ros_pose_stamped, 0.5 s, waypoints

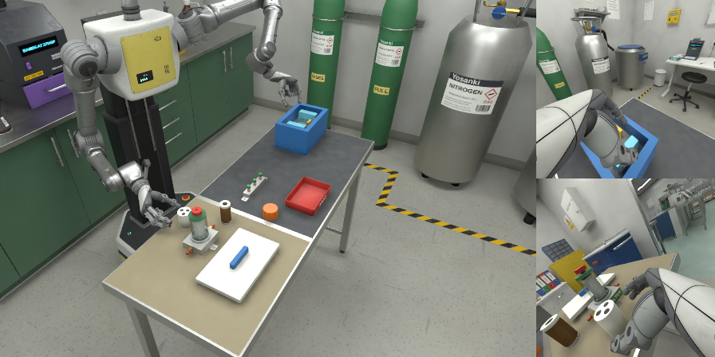R 510 -274 46, 78 45 -42, 50 -87 0, 79, tips 11 3 134, 25 99 135, 6 99 135, -10 44 71. L 522 404 230, 50 -18 -85, -34 -94 0, 29, tips 13 -19 134, 16 -82 136, 7 -47 80, -11 -43 71. Base. Camera 1391 -816 937, -51 62 -60, 77 64 0
right_pose: {position: {x: 0.5102, y: -0.2744, z: 0.0460}, orientation: {x: -0.815, y: -0.219, z: -0.519, w: 0.138}}
right_gripper: {position: 0.0791}
right_thumb: {thumb_x: 0.0109, thumb_y: 0.0035, thumb_z: 0.1341}
right_index: {index_x: 0.0255, index_y: 0.0986, index_z: 0.1355}
right_middle: {middle_x: 0.0065, middle_y: 0.0990, middle_z: 0.1353}
right_ring: {ring_x: -0.0104, ring_y: 0.0440, ring_z: 0.0710}
left_pose: {position: {x: 0.5215, y: 0.4042, z: 0.2295}, orientation: {x: 0.947, y: -0.164, z: 0.273, w: 0.047}}
left_gripper: {position: 0.0288}
left_thumb: {thumb_x: 0.0134, thumb_y: -0.0191, thumb_z: 0.1342}
left_index: {index_x: 0.0158, index_y: -0.0818, index_z: 0.1357}
left_middle: {middle_x: 0.0072, middle_y: -0.0465, middle_z: 0.0797}
left_ring: {ring_x: -0.0106, ring_y: -0.0433, ring_z: 0.0710}
base: {forward: 0.0000, left: 0.0000, turn_left: 0.000}

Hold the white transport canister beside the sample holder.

right_pose: {position: {x: 0.5185, y: -0.2707, z: 0.0418}, orientation: {x: -0.815, y: -0.219, z: -0.519, w: 0.138}}
right_gripper: {position: 0.0751}
right_thumb: {thumb_x: 0.0114, thumb_y: 0.0060, thumb_z: 0.1340}
right_index: {index_x: 0.0255, index_y: 0.0951, index_z: 0.1355}
right_middle: {middle_x: 0.0065, middle_y: 0.0955, middle_z: 0.1353}
right_ring: {ring_x: -0.0103, ring_y: 0.0439, ring_z: 0.0711}
left_pose: {position: {x: 0.5215, y: 0.4042, z: 0.2296}, orientation: {x: 0.947, y: -0.164, z: 0.273, w: 0.047}}
left_gripper: {position: 0.0293}
left_thumb: {thumb_x: 0.0134, thumb_y: -0.0184, thumb_z: 0.1341}
left_index: {index_x: 0.0158, index_y: -0.0816, index_z: 0.1357}
left_middle: {middle_x: 0.0072, middle_y: -0.0465, middle_z: 0.0798}
left_ring: {ring_x: -0.0106, ring_y: -0.0433, ring_z: 0.0711}
